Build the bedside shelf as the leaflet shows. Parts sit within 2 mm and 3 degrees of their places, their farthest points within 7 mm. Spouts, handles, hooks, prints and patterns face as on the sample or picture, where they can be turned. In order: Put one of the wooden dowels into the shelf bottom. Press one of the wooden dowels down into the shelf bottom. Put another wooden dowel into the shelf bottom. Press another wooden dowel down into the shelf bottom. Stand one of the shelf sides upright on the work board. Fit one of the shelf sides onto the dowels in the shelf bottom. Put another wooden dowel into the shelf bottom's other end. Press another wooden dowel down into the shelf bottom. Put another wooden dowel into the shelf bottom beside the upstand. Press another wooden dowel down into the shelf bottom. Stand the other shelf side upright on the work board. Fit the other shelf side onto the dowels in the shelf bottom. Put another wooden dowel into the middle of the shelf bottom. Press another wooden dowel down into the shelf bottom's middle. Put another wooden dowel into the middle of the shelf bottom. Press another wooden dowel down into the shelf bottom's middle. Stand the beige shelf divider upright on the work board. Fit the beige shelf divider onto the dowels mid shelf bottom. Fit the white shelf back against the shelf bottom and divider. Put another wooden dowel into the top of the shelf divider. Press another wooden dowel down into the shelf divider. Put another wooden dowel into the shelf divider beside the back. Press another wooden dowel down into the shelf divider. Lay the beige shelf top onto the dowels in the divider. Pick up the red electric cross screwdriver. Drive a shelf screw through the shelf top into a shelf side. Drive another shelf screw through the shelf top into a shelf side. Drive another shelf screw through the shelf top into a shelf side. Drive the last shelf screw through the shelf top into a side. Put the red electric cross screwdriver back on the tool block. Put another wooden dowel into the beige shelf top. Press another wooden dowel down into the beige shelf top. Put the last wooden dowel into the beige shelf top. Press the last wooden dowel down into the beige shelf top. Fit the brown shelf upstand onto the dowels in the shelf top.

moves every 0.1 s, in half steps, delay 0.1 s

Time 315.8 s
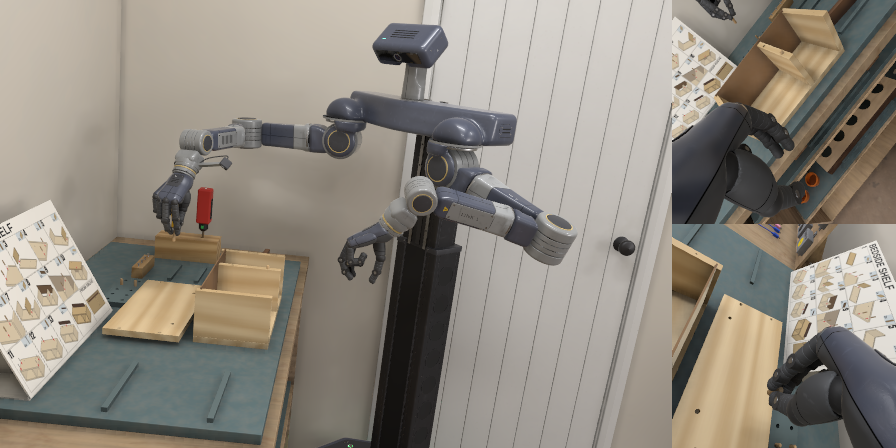C514 R412618641500600500473500404000t515538625i524551626m506553626r490540564l479539558e439566741 L525621597500600500593499462034t515478625i524429625m506429626r490460566l478461560e623586584

R606508485500464498500e500514498
R602516484500466498500e499516492
R596526486500468498500e497520486
R588530489500470500500e498520484
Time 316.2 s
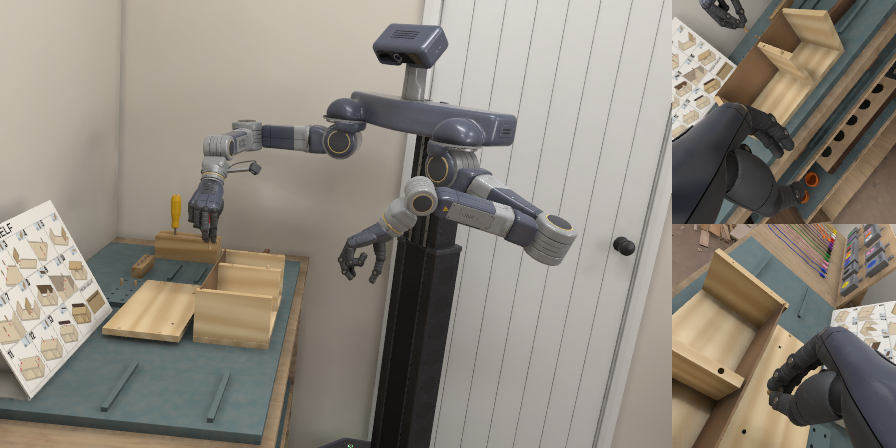C514 R434620637500600500498500400000t515538625i524551626m506553626r490540564l479539558e439568741 L525621597500600500593499462034t515478625i524429625m506429626r490460566l478461560e623586584

R565524492500478500500e499520490
R541514496498486500500e499510490
R520508498e499504492
Re500504498
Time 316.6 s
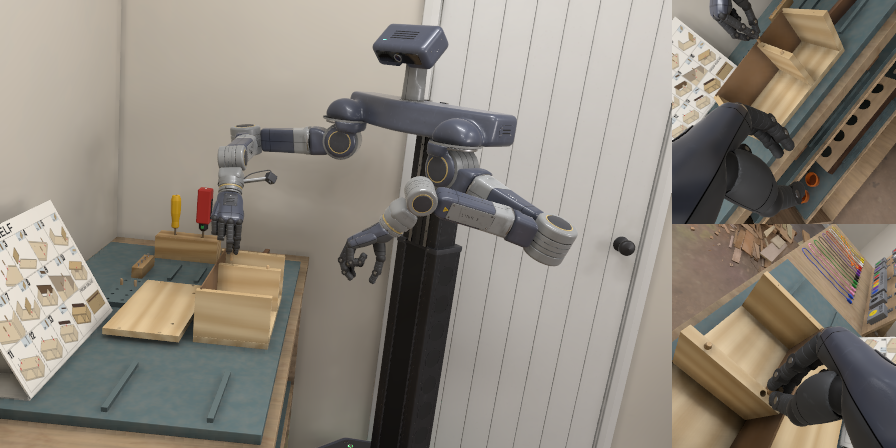C514 R446625635500600500513500401000t515538625i524551626m506553626r490540564l479539558e439571739 L525622596500600500593499462034t515478625i524429625m506429626r490460566l478461560e623586584

hold
hold
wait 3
R500498504
hold
